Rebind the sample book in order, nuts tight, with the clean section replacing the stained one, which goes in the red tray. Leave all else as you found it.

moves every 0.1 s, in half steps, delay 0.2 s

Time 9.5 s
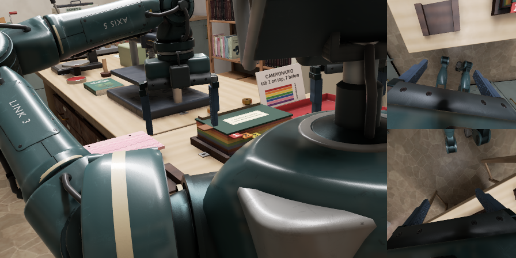C520 R567562425499600500401499484110e636520397 L490563419500600500599500516110e429520377

hold
R500496500 L500498500
R500488500e500488500 L500488500e500488500
R500476500e500476500 L500476500e500476500
R500466500e500464500 L500464500e500464500
R500458500e500458500 L500458500e500458500
R500448500e498452500 L500448500e502452500
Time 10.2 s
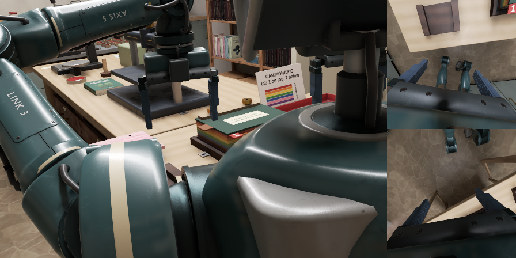C520 R567558425499600500401499484110e636517397 L490559419500600500599500516110e429518377

R500446500e498452500 L500446500e502452500
R500450500e498454500 L500450500e502454500
R500454500e500456500 L500454500e500456500
R500456500e500456500 L500456500e500456500
R500460500e500458500 L500460500e500458500
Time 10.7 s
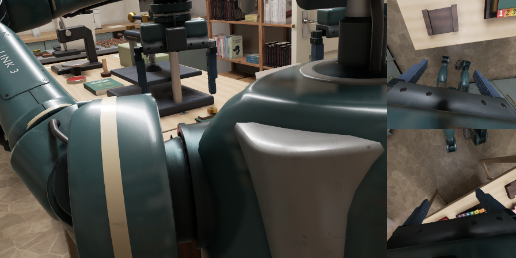C520 R567545425499600500401499484110e635505397 L490546419500600500599500516110e429506377

R500460500e500458500 L500460500e500458500
R500458500e500458500 L500458500e500458500
R500458500e500458500 L500458500e500458500
R500458500e500458500 L500460500e500458500
R500460500e500458500 L500460500e500458500
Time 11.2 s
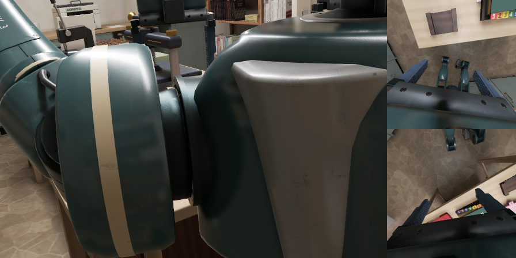C520 R567534425499600500401499484110e635494397 L490535419500600500599500516110e429495377

R500460500e500458500 L500460500e500458500
R500460500e500458500 L500458500e500460500
R500460500e500460500 L500460500e500460500
R500460500e500460500 L500460500e500460500
R500460500e500460500 L500460500e500460500
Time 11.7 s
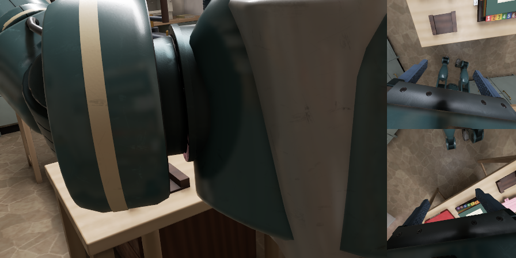C520 R567523425499600500401499484110e635483397 L490524419500600500599500516110e429484377

R500464500e500460502 L500464500e498460500
R500474500e502464502 L500474500e496466501
R500486500 L500488500e498480500
R500496500 L500496500
hold
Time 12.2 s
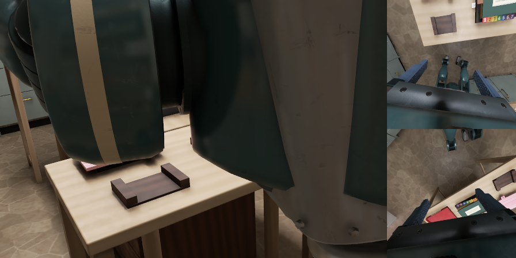C520 R567515425499600500401499484110e636473397 L490516419500600500599500516110e429473377

hold
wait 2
B501499501
L500500500 B503496505
B506491510
B510486515
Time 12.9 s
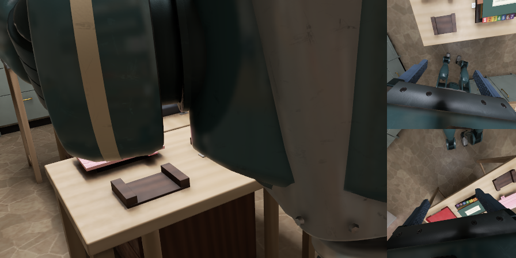C520 R567514425499600500401499484110e636472397 L490516419500600500599500516110e429473377

B513482519
B516478524
B518475528
B521471532
B523469535
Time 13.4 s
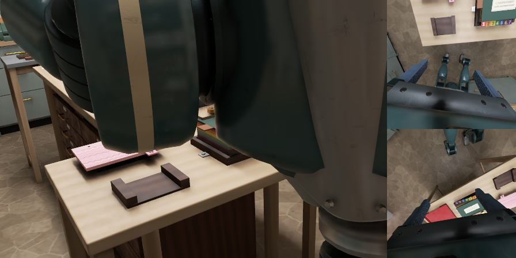C520 R567514434500600500402500478110e638472410 L491516423500600500598500521110e433473378

B526466538
B527464540
B528463542
B529462543
B529462544
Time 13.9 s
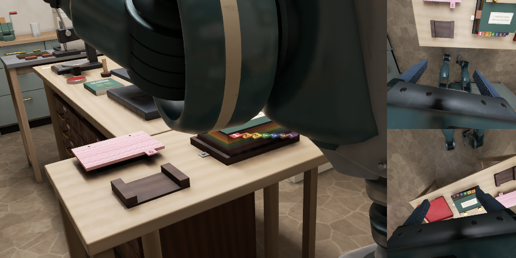C520 R567514452500600500406500466110e640472438 L493516432500600500594500534110e441473379

B529462543
B528463542
B527463541
B525466539
B524468536
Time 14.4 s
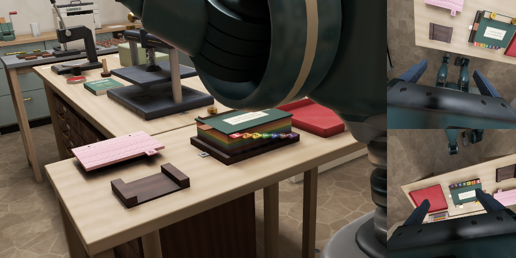C520 R563514474500600500413500451110e638472471 L493516443500600500588500548110e450473382

B522470533
B520473530
B517477526
B514481521
B511485516
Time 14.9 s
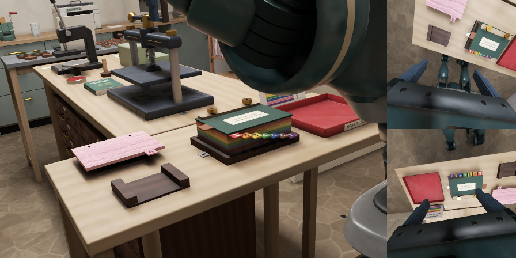C520 R558514492500600500420499440110e632472499 L492516452500600500581500559110e457473386

B508489512
B504494507
hold
hold
hold
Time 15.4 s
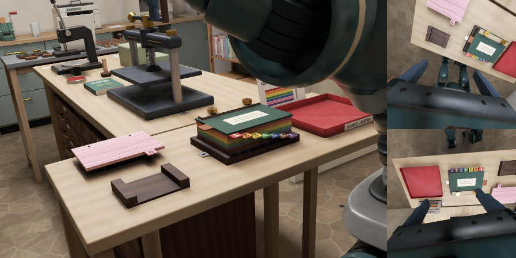C520 R555514500500600500423499436110e628472510 L491516456500600500577500563110e460473388

hold
R498506502500510500460 L494514503500488500460
R495512505500524500460 L486532502500474500460
R491524507500544500460 L474558504500452500460
R486532512500564500460 L465580509500432500460
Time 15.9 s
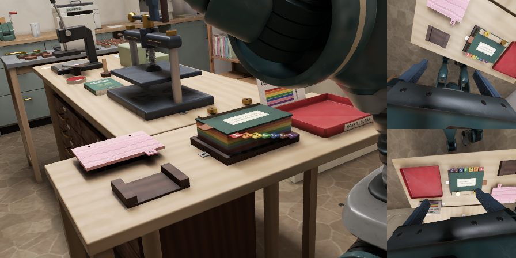C520 R555515500499600500422499438106e628472510 L491516456500600500575500566110e460473388

R484542516500580500460e490494499 L459596510500418500460e485526494
R480546517500590500463e488492498 L457604510500414500467e487526496
R482548517502594500500e484492498 L455604508500412500500e488530500
R482546517502594500500e482496501 L455604508500412500500e486534504
R480546517500594502500e482496501 L457600508500414502500e489532508
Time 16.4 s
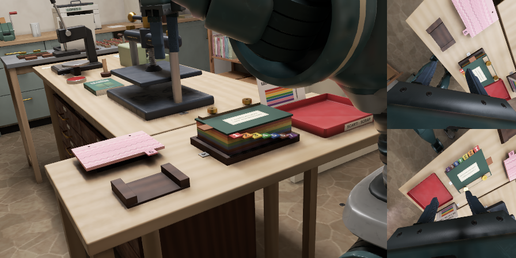C520 R551524503500600500400500493061e626472510 L482537457500600500525500597065e456479387

R480548517500594502500e478496501 L461592510502422502500e491530509
R482548517500594500500e476494499 L471568506502440502500
R482546517502594500500 L480542505500462500500
R482546517502596500500 L492520501500482500500
R482548519500596500500e475518512
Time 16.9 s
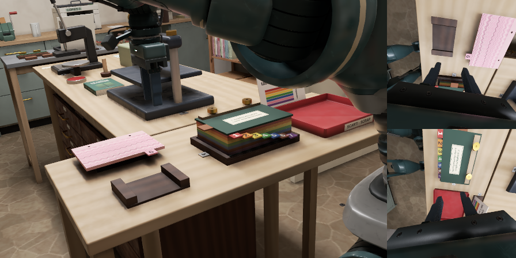C520 R546536507500600500428500570042e620470510 L472562459500600500456500590050e454487389

R480548517500596502500e476528517 L500500500
R480548517502594502500e478530517 L500498502500500500500
R480546517502594500500e473522512
R482548517500594500500e476528514
R480548517500596502500e475526512
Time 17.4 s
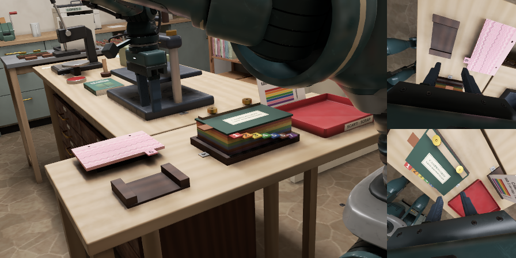C520 R541549512500600500506500600042e613474513 L471564460500600500449500586050e454488390

R480548517500596502500e477528511 L500500500
R480548517502594500500e475530512
R482548517502594500500
R482548517500596500500e477532509
R482546517500594502500e477532507
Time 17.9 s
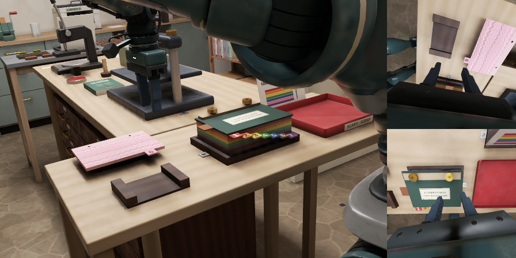C520 R536561516500600500579500561042e607482516 L471564460500600500449500586050e454488390

R484542516500586500500e478526505
R484536514502576500500
R487528510502556500500e484516502
R493518505500534500500e497524506
R496508503500516502500
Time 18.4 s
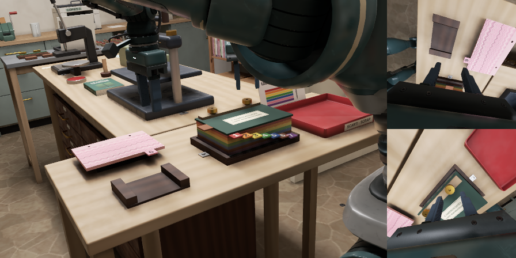C520 R531573520500600500599500487042e600488517 L471564460500600500449500586050e454488390

hold
hold
hold
hold
R502508502
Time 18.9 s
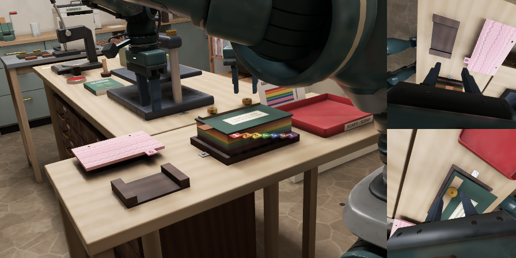C520 R530575521500600500596500471042e600491518 L471564459500600500449500586050e454488390

R504518501
R506526503502500500500
R505528503502500502500
R502526502
R500522500
R500512500
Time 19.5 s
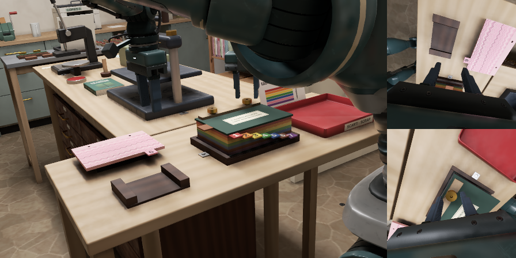C520 R531580522500600501596501471042e600493519 L471564460500600500449500586050e454488390

hold
hold
R500498500500500500474
hold
hold
hold
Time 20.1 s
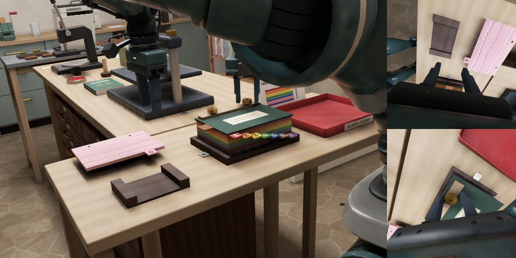C520 R531583522499600501596501471042e599495519 L471564460500600500449500586050e454488390

hold
hold
R502500500500496500500
R500500500500474500500
R500500500502446498500
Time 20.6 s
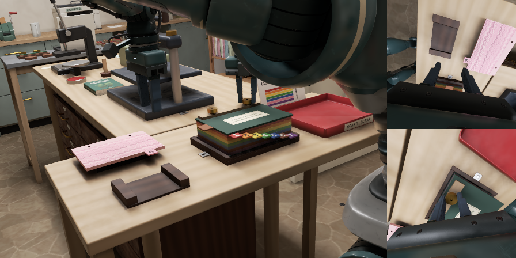C520 R531582522499600501596501471027e599495519 L471564460500600500449500586050e454488390

R500500500502420498500
R502500500500402498500
R502500500500392498500
R502500500502390498500
R502500500502390498500e498504500
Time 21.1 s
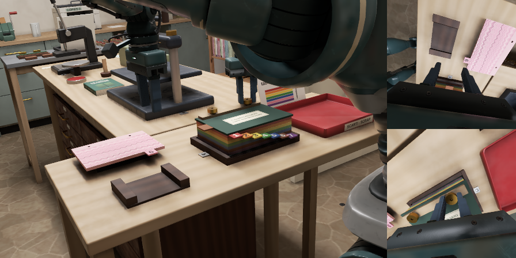C520 R531582522499600501595501532027e600497519 L471564460500600500449500586050e454488390

R502500500502390498500
R502500500501390496500
R502500500503390495500
R502500500504390497500
R500500500502390498500e500502500
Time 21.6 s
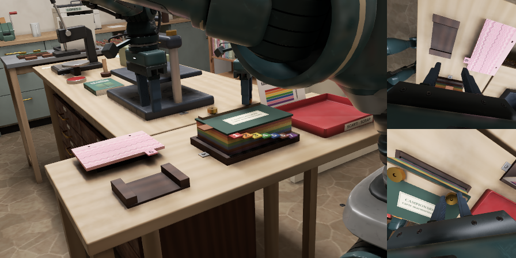C520 R531582522499600501525500597027e602499520 L471564460500600500449500586050e454488390

R500500500502390498500
R500500500502390498500
R500500500502392500500
R500500502502390500500
R500500502502390500500e500500500
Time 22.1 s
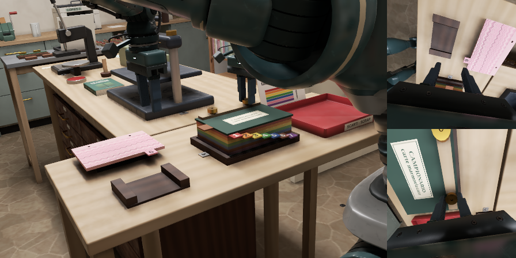C520 R531582522499600501434499575027e602501520 L471564460500600500449500586050e454488390

R500500502502390500500
R500500500502390498500
R500500500502390498500 L500500500
R500500500502392498500
R500500500502390498500
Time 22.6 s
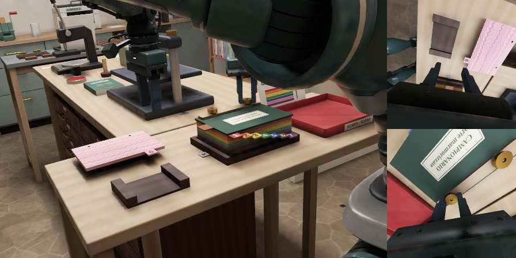C520 R531582522499600501401499486027e603502520 L471564460500600500449500586050e454488389

R500500500502390498500e498502500
R500500500502394498500
R500500500502408498500
R500500500502428498500
R500500500502458498500
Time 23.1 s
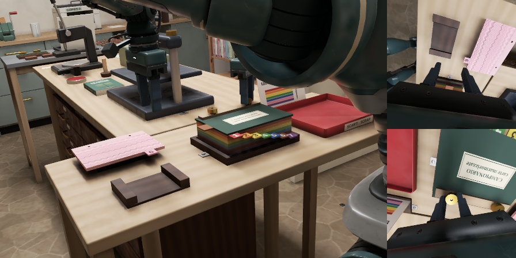C520 R531582522498600501454500411027e604504521 L471564459500600500449500586050e454488389

hold
hold
hold
R500500500502504500510
R500500500502512500508
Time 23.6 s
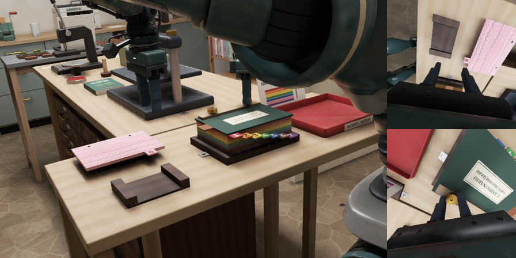C520 R531582522499600500478500402027e604505521 L471564459500600500449500586050e454488389

R500500500500534500500e494492499
R500500500500558500500
R500500502500584502500
R500500502500602502500
R500500500500612502500
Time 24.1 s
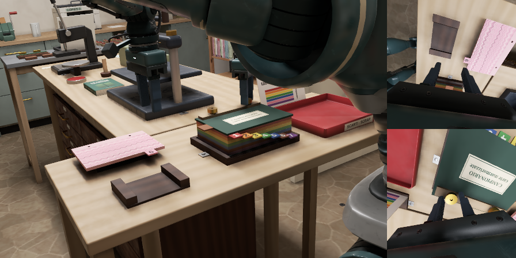C520 R531582522499600501450500413035e603503521 L471564459500600500449500586050e454488390

R500500500498616500500e496492499
R500500500498616502500
R500500500500614502500
R500500500500616502500
R500500500498614502500e496490499
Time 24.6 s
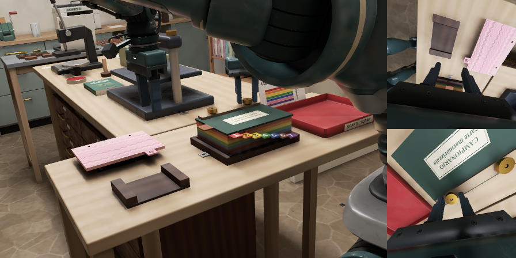C520 R531582522499600501400499496035e603502521 L471564459500600500449500586050e454488390

R500500500498614502500
R500500500498614502500
R500500500500616500500
R500500500500616500500
R500500500500614502500e494486497
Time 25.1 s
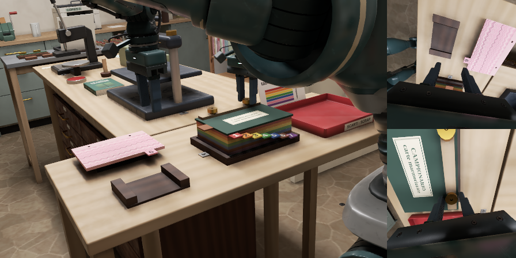C520 R531582522499600501445498583035e602501520 L471564459500600500449500586050e454488390

R500500500500614502500
R500500500498614502500
R500500500498616502500
R502500500500616502500
R500500500500616500500
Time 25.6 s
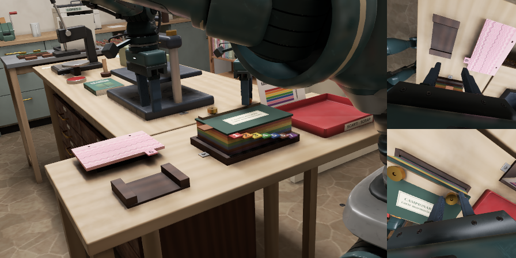C520 R531582522499600501543499591035e601499520 L471564459500600500449500586050e454488390

R500500500500614500500e495486497
R500500500500614502500
R500500500500614502500
R500500500498614502500e495488497
R500500500498614502500
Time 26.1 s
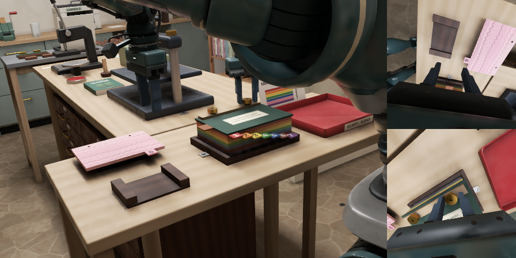C520 R531582522499600502600500510035e600496519 L471564459500600500449500586050e454488390

R500500500500612502500e500500500
R500500500500596500500
R500500500498576500481
R500498500498546500500
R500500500500518500500
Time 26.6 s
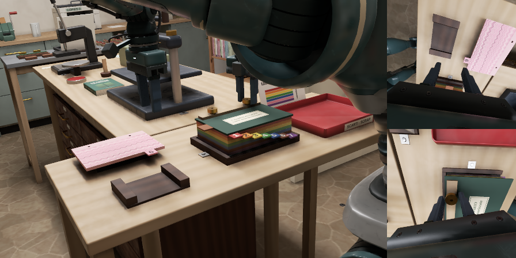C520 R531583522499600501567501425035e600495519 L471564459500600500449500586050e454488389

R500500500502480500500
R500500500502446500500
R500500500500414500500
R500500500500394500500
R500500500502386498500
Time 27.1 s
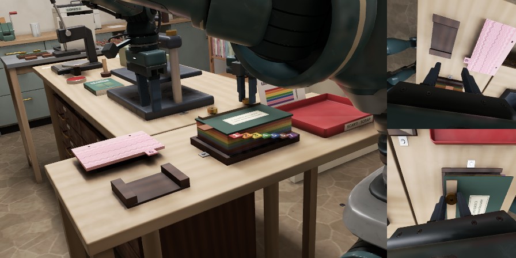C520 R531582522499600501574501433027e600496519 L471564459500600500449500586050e454488390

R500500500502384498500
R500500500502384498500
R500500500500384498500
R502500500502384498500
R502500500502384498500e498502500
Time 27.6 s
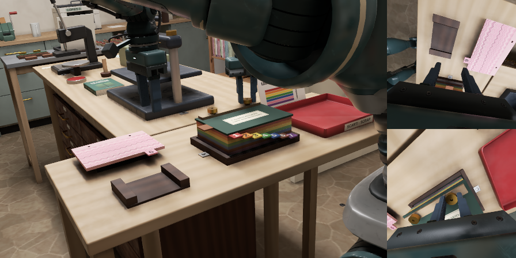C520 R531582522499600501596501529027e601499520 L471564459500600500449500586050e454488390

R502500500502384498500
R500500500501384496500
R502500500501384496500
R502500500504382497500
R502500500504384497500
